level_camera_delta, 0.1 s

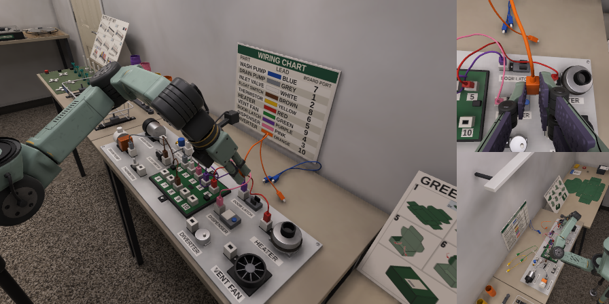R 33 400 497, 47 83 28, 66 -12 -74, 15. Base. Camera 1450, 2 57 82, 100 -3 0

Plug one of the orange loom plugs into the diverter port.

R500500500500500500485 B464532500
